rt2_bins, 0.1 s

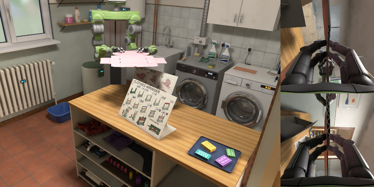R 517 8 1193, 76 64 7, -10 1 99, 0, tips 19 -6 146, 18 6 146, -18 6 145, -18 -7 145. L 532 169 1193, 71 -70 8, -10 1 99, 0, tips 18 6 146, 18 -7 146, -18 -6 146, -18 6 146. Base. Camera 2525 -252 1739, -88 20 -43, 20 98 4

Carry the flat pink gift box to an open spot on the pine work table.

0 128 128 128 128 128 128 255 128 128 128 128 128 128 128 128 128 128 128 128 128 128 128 128 128 128 254 128 128 128 128 128 128 128 128 128 128 128 128 129 110 133
